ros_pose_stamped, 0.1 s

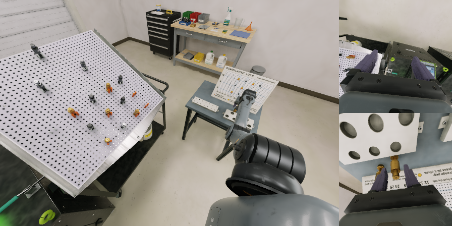R 14 -909 874, -2 -34 -94, 100 -6 0, 45. L 383 261 1338, 0 0 -100, 0 100 0, 94. Base. Head -60 52. Camera 198 -65 1611, 31 -53 -79, -86 -51 0
right_pose: {position: {x: 0.0137, y: -0.9092, z: 0.8743}, orientation: {x: 0.717, y: 0.675, z: -0.126, w: 0.119}}
right_gripper: {position: 0.0452}
left_pose: {position: {x: 0.3831, y: 0.2611, z: 1.3383}, orientation: {x: 0.000, y: -1.000, z: 0.000, w: 0.000}}
left_gripper: {position: 0.0940}
base: {forward: 0.0000, left: 0.0000, turn_left: 0.000}
head: {pan: -1.040, tilt: 0.912}

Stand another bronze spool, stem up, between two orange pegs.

right_pose: {position: {x: 0.0137, y: -0.9092, z: 0.8682}, orientation: {x: 0.717, y: 0.675, z: -0.126, w: 0.119}}
right_gripper: {position: 0.0052}
base: {forward: -0.0001, left: 0.0000, turn_left: 0.000}
head: {pan: -1.038, tilt: 0.912}
